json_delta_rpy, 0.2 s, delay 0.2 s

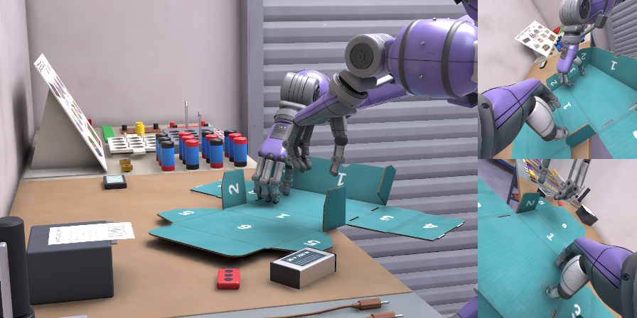R 555 -62 838, 5 -4 -100, 66 76 0, 45, tips 16 17 125, 21 77 125, 4 77 125, -12 78 122. L 537 119 932, 2 1 -100, -58 82 0, 42, tips 15 -18 124, 21 -75 125, 4 -75 125, -13 -76 122. Base. Camera 945 1240 1197, -22 -95 -21, -97 23 -1

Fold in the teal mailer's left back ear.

{"right": {"grip": 0.52, "index": {"index_x": 0.9, "index_y": 1.2, "index_z": 0.9}}, "left": {"position": {"x": -4.0, "y": 2.1, "z": -22.5}, "rotation": {"roll": -0.1, "pitch": 0.3, "yaw": 1.0}}}
